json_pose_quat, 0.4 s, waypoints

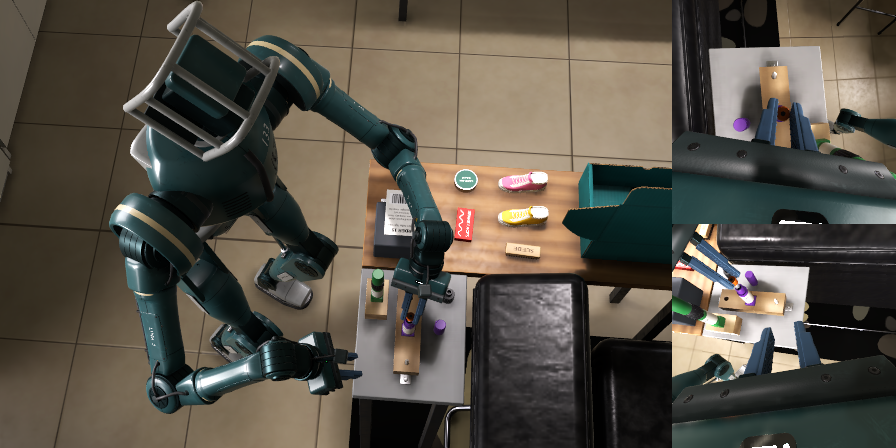R 476 -186 1001, 46 47 -76, 72 -69 1, 26. L 512 -13 931, 12 -54 -83, -98 -20 -1, 16. Base. Camera 727 -550 2691, -24 33 -91, 84 54 -3
{"right": {"position": [0.476, -0.186, 1.001], "rotation": [0.132, -0.861, -0.370, -0.322], "gripper": 0.026}, "left": {"position": [0.512, -0.013, 0.931], "rotation": [0.181, 0.742, -0.605, 0.227], "gripper": 0.016}, "base": [0.000, 0.000, 0.000]}

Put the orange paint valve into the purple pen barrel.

{"left": {"position": [0.512, -0.014, 0.922], "rotation": [0.182, 0.742, -0.604, 0.227], "gripper": 0.000}}
